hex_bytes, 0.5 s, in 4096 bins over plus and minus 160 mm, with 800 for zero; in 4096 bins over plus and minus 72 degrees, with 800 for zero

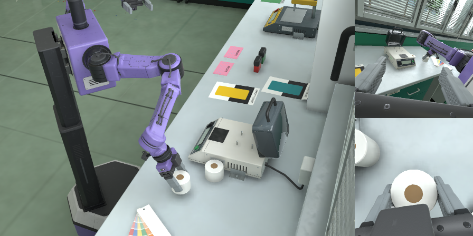R -68 1160 1060, 41 90 -11, -27 1 -96, 71. L -230 841 1850, 46 7 -89, -88 -11 -46, 94. Camera 1230, -4 63 77, 100 7 0

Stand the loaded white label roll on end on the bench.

7988098E07FF8017FC5C9800800800800800800000
